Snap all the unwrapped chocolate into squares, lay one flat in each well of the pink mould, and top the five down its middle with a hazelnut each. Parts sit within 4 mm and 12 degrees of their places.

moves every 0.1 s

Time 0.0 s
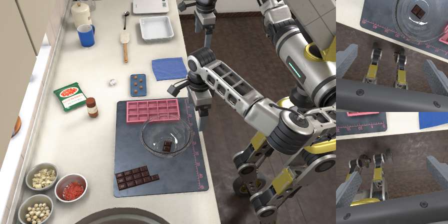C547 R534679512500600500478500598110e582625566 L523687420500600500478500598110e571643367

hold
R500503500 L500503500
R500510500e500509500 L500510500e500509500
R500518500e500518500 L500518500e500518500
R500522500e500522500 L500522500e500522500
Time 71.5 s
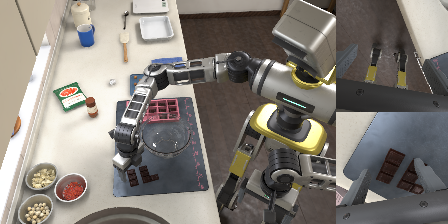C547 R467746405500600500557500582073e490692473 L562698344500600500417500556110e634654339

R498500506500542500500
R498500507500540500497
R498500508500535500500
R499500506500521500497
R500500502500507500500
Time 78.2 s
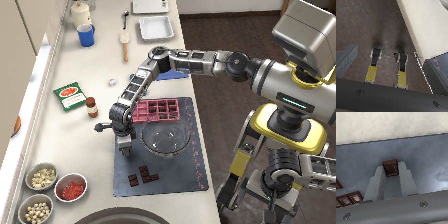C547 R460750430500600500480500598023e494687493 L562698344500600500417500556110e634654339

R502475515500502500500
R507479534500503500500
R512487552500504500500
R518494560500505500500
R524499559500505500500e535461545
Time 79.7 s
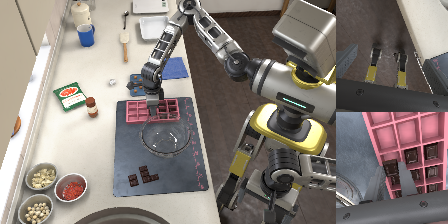C547 R485742474500600500493500600023e522656527 L562698344500600500417500556110e634654339

R500511501
R500510501
R500507500
hold
R500501500500500501508
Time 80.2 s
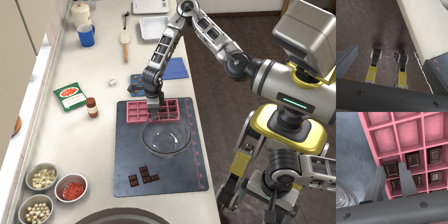C547 R485747474500600500493500600023e520656526 L562698344500600500417500556110e634654339

hold
hold
hold
hold
hold
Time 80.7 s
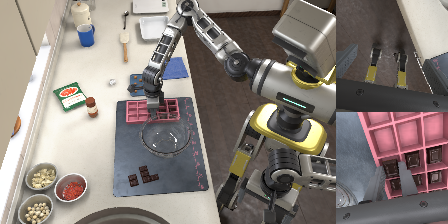C547 R485747474499600500493500600031e520656526 L562698344500600500417500556110e634654339

hold
hold
R500499500
R500496500
R498492499500501500506
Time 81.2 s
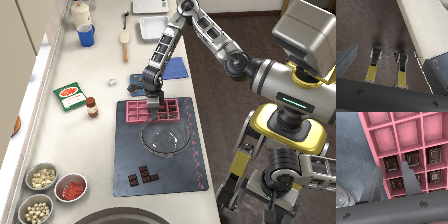C547 R485746474499600500493500600031e521656527 L562698344500600500417500556110e634654339

R488488495500505499500
R475486490500511499500
R461489479500519500500
R452494468501526500500
R455498456501531500500
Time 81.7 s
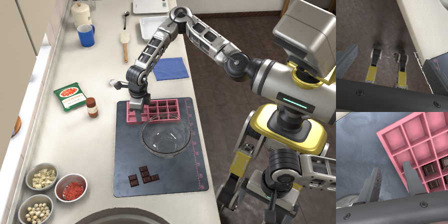C547 R472740467500600500515500599037e510664520 L562698344500600500417500556110e634654339

R463500448500534501500
R477501441500535501500
R490503437500535501500
R501505435500535501500e479533451
R509506435500534501500e484525450
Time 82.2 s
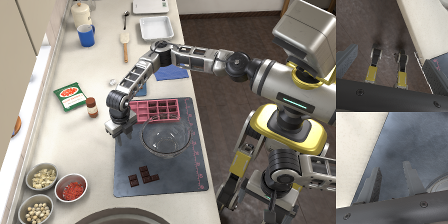C547 R459741433501600500576499565037e494685495 L562698344500600500417500556110e634654339

R515507437500531501500
R518509440500526501500
R517509451500517501500
R514507464499509500500
R508504481499504500500
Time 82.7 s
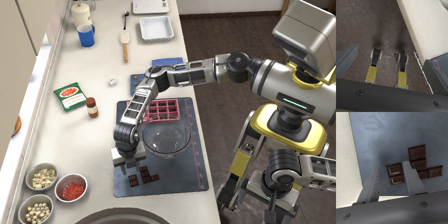C547 R467745404500600500596500529037e491694472 L562698344500600500417500556110e634654339

R503501494
hold
hold
R500507500500499500500
R500514500
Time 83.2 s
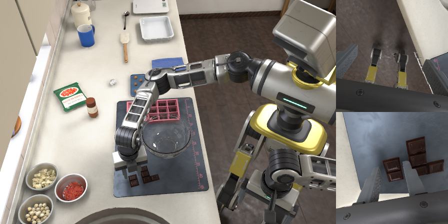C547 R468747402500600500596500529037e491695471 L562698344500600500417500556110e634654339

R500514500
R500509500
R500505500
R500502500500499500490
hold
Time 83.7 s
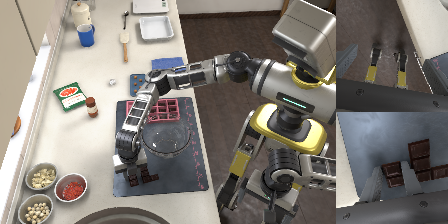C547 R468751402500600500595500530029e491697470 L562698344500600500417500556110e634654339

R501500500500500500500
hold
R500500500501500501500
R499499501507500502497
R499498501512500503500
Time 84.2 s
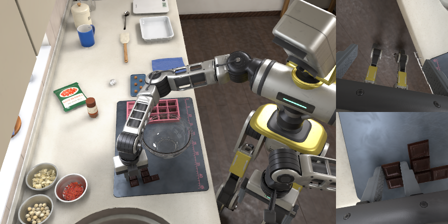C547 R468751403498600507596500530029e491697468 L562698344500600500417500556110e634654339

R499495501503500501500
R499492503491500498500
R497483509490501498500
R495477516496502499500
R490479532500503499500
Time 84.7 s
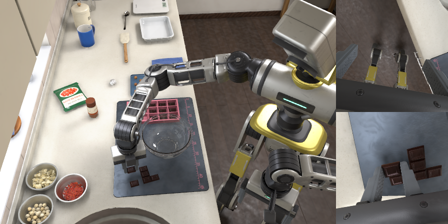C547 R467744406499600500596501528029e491694474 L562698344500600500417500556110e634654339

R485485548500503499500
R485493558500504500500
R489497560500505500500
R495499560500505500500
R499500560500505500500
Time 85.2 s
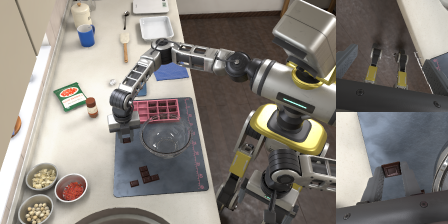C547 R461740440499600500598501520029e496682500 L562698344500600500417500556110e634654339

R504501561500505499500
R509502561500505499500
R513502560500505500500e531464534
R515502559500505500500
R516502558500504500500
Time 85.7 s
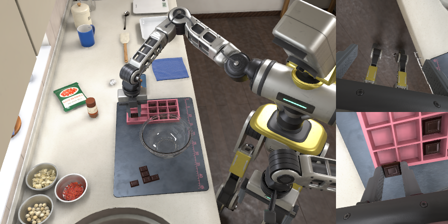C547 R467741473499600500599501510029e512662521 L562698344500600500417500556110e634654339

R517503556501503499500
R515503546501502499500
R512502534500501500500
R507501518e513498508
R502500506e504502503
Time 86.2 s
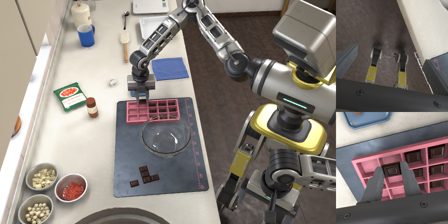C547 R473742492500600500600501508029e525653528 L562698344500600500417500556110e634654339

hold
hold
R500506500
R500512499
R499511499
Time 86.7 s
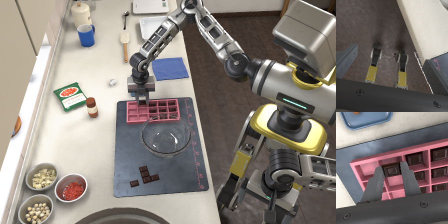C547 R473745492500600500600500508029e524654528 L562698344500600500417500556110e634654339

R500507500
R500503500
R500501500500501500508
hold
R500500500500500500500
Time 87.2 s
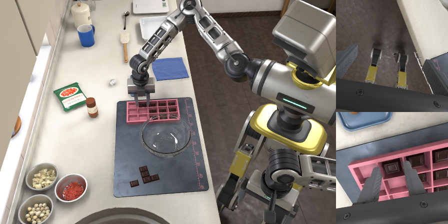C547 R473747492500600500600500507037e523654527 L562698344500600500417500556110e634654339

R500496500
R499492498
R495488488500499500500
R490486475500498500500
R484489459500497500500
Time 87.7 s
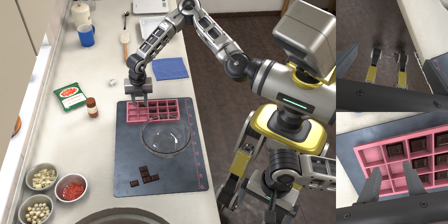C547 R469741484500600500600500509037e521655526 L562698344500600500417500556110e634654339

R481494446500497500500
R481498440500496500500
R482499438500495500500
R486500438500495500500
R490501437500495500500
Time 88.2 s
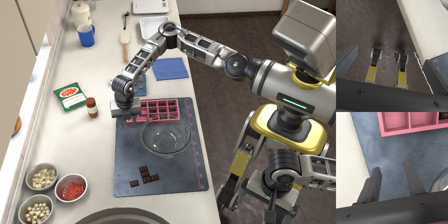C547 R460740451501600500598499518037e502672512 L562698344500600500417500556110e634654339

R495501436500495501500
R500503436500495501500e479534452
R506505437500495501500
R511505437500495501500
R516508439500496500500
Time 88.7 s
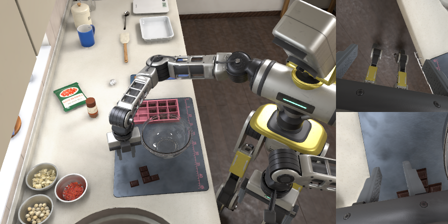C547 R462742419500600501597500526037e492691485 L562698344500600500417500556110e634654339

R518509442499497500500
R517509452499498500500
R514507465
R508504481500499501500
R502501494
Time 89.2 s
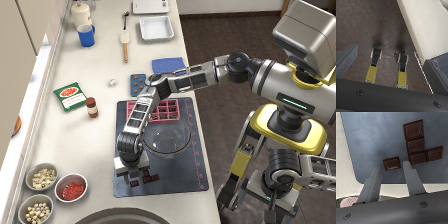C547 R470746396500600500596500529037e491697465 L562698344500600500417500556110e634654339

hold
hold
R500507500500501499500
R500513500
R500513500
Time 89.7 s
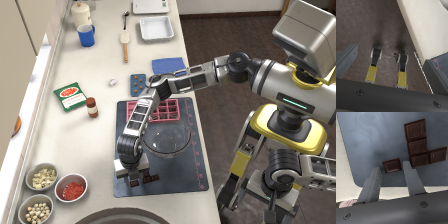C547 R470749396500600501596500529037e492698465 L562698344500600500417500556110e634654339

R500509501
R500505500
R500502500499500500490
hold
R500499500
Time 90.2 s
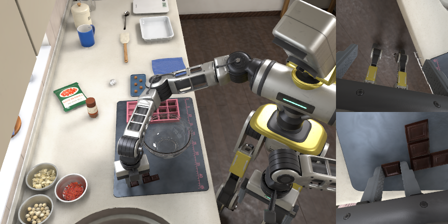C547 R470751396500600500596500529029e492699465 L562698344500600500417500556110e634654339

R500495500
R499490501500500500497
R497483507500501500500
R494478515500502500500
R489480532501503500500
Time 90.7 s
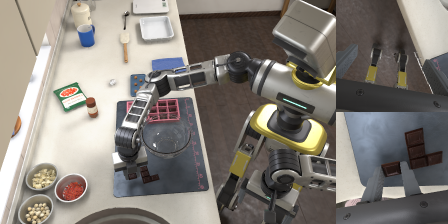C547 R469744400500600500596500527029e491696468 L562698344500600500417500556110e634654339

R485485547501503500500
R484492556500504500500
R486497558500504500500
R489499559500504500500
R494500559500505500500
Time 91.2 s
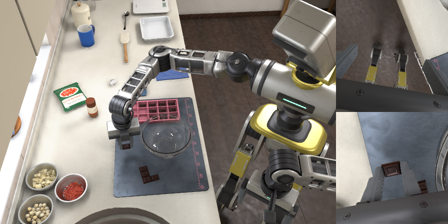C547 R461740432500600500598501519029e494687494 L562698344500600500417500556110e634654339

R499501559500505499500
R504501559500505499500
R510502559500505500500
R515502558500505500500
R519502556500504500500e533465530
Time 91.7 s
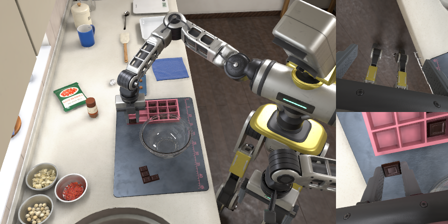C547 R465741465499600500599501510029e507665517 L562698344500600500417500556110e634654339

R521503553501503499500e534470526
R520503544500502499500
R516503532
R508501516
R502500505
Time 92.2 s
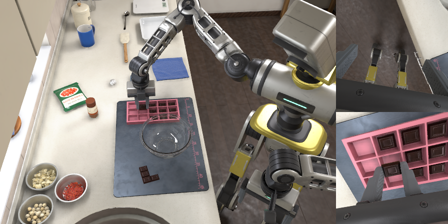C547 R473742482500600499600500508029e521654526 L562698344500600500417500556110e634654339

hold
R500500500
R500501500
R500507500
R500512500
R500510500
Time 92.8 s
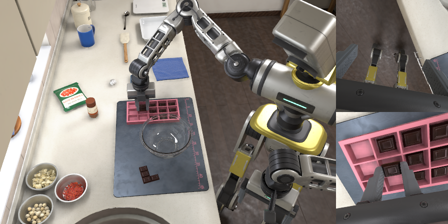C547 R473745482500600500600500508029e520655525 L562698344500600500417500556110e634654339

R500506500
R500503500
R500502500500500500508
hold
hold
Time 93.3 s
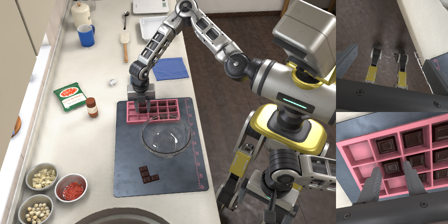C547 R473747482500600500600500508037e519655525 L562698344500600500417500556110e634654339

hold
R500499500
R500496500
R500492498500499500540
R496488489499494500540
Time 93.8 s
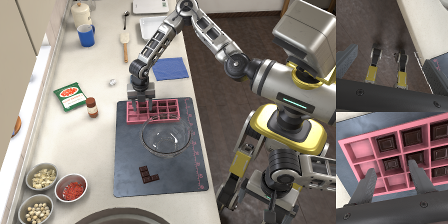C547 R473744481500600500600500510070e519655525 L562698344500600500417500556110e634654339

R492486478498487500524
R487489463497477499500
R484494451495469498500
R485498448494465498500
R488499450495464497500
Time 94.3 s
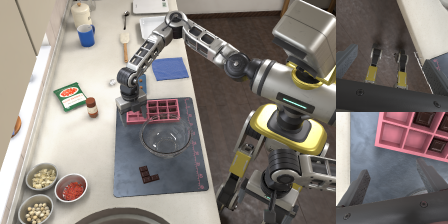C547 R466740458506600493581500558078e509665518 L562698344500600500417500556110e634654339

R492499452496464496500
R495500453496464496500
R498501453496464496500
R503502453497464495500
R509503452498464494500e483527452
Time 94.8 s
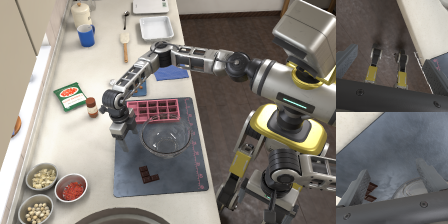C547 R465741432520598495525500597078e495684498 L562698344500600500417500556110e634654339

R515505451499464494500
R522507451500465495500
R528509453500468495500
R527508461500479497500
R522507473500490499500
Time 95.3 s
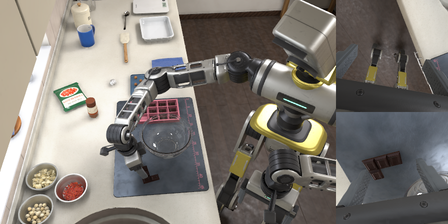C547 R478744408528596509472500596078e491694471 L562698344500600500417500556110e634653339

R512504486500496500500
hold
hold
hold
R501506500
R501513500
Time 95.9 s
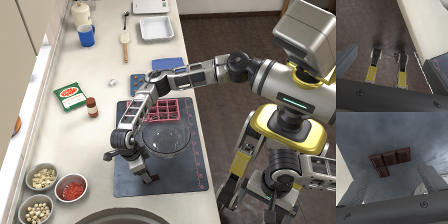C547 R480746406528596509470500595078e491696468 L562698344500600500417500556110e634654339

R500513500
R500510500
R500505500
R500502500500500500497
hold
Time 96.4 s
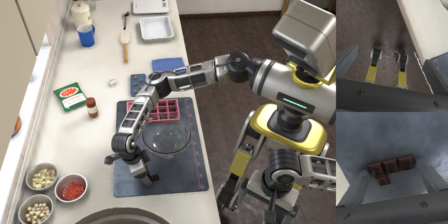C547 R480750406528596509470500595077e491697468 L562698344500600500417500556110e634654339

hold
R500500500500500500497
hold
R500500500500500500497
R500499500499500501500
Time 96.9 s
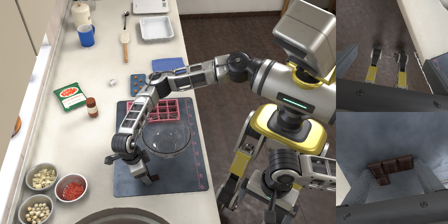C547 R480751406528596509470500595070e491697468 L562698344500600500417500556110e634654339

R499499500498500505500
R497499500498500508500
R492500498500500501500
R485501495502500493500
R481501493
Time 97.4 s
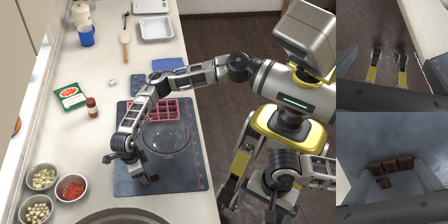C547 R477750405527596508470500595070e491697466 L562698344500600500417500556110e634654339

R481500494501500498500
R487500497
R494500498500500500508
R498500499
hold
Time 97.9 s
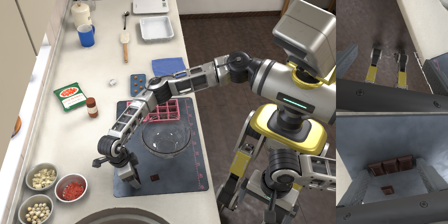C547 R471750403529595509470500596078e492696460 L562698344500600500417500556110e634654339

hold
R500499500
R500495500
R500490500500503501497
R500489501499515503500
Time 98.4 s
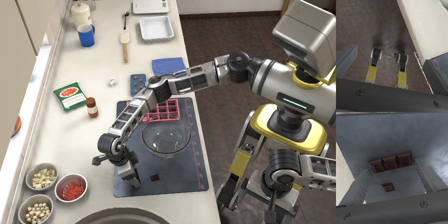C547 R471748403528596507475500597075e491696461 L562698344500600500417500556110e634654339

R500490501499528505497
R500491502500534506500
R500492502500535507497
R499495504501535506500
R498496505502535506497
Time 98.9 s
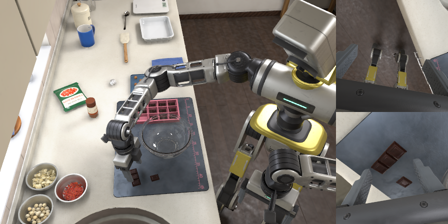C547 R470744405515599494538500592066e491694473 L562698344500600500417500556110e634654339

R496498504503536506500
R495500504504536505497
R495502504505535504500
R495504505505535504497
R498506506505533503500
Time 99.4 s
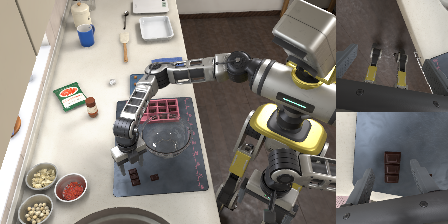C547 R468744407503600496584500554060e491693477 L562698344500600500417500556110e634654339

R499506507505528502497
R500504505503516501500
R500501502501505501497
R500500500
R500500499500500500497
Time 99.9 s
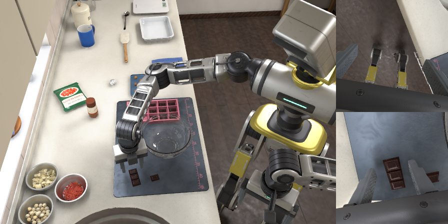C547 R468746409500600500596500530051e491694477 L562698344500600500417500556110e634654339

hold
R500500500500500500497
hold
R500500500500500500488
R500506500
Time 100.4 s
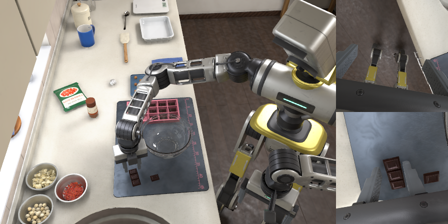C547 R468746408500600500596500529036e491694477 L562698344500600500417500556110e634654339

R500512500
R500513500
R500510500
R500506501
R500502500500500500490
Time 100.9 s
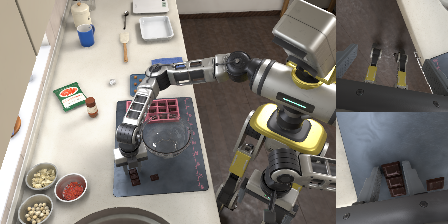C547 R468751409500600500596500530032e491696477 L562698344500600500417500556110e634654339

hold
R500500500501500500500
R499500501507500502500
R499498501512500504497
R500496501503500501500
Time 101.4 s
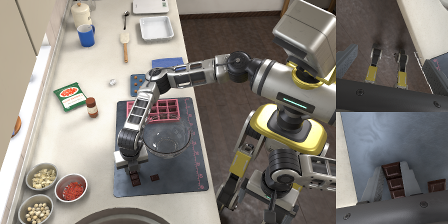C547 R468751409497599510595500530029e491696472 L562698344500600500417500556110e634654339

R499492502491501497500
R496483508491502497500
R493475515496502499500
R487478531499503500500
R481486549500505500500
